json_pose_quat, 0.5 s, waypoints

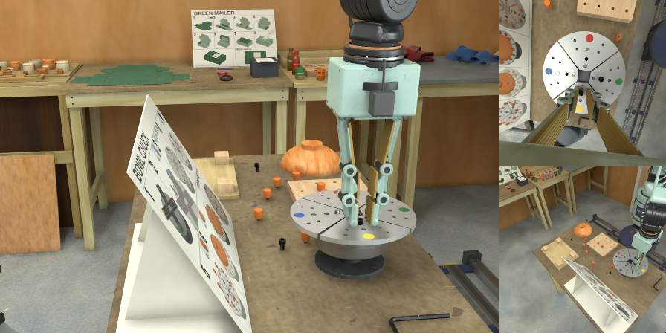R 840 403 119, 2 1 -100, -100 0 -2, 20. Base. Camera 1118 1250 507, -11 -94 -34, -99 11 -1
{"arm": {"position": [0.840, 0.403, 0.119], "rotation": [0.009, -0.707, 0.707, -0.002], "gripper": 0.020}, "base": [0.000, 0.000, 0.000]}

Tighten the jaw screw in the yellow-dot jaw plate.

{"arm": {"position": [0.852, 0.406, 0.119], "rotation": [-0.001, -0.703, 0.711, 0.000], "gripper": 0.017}}
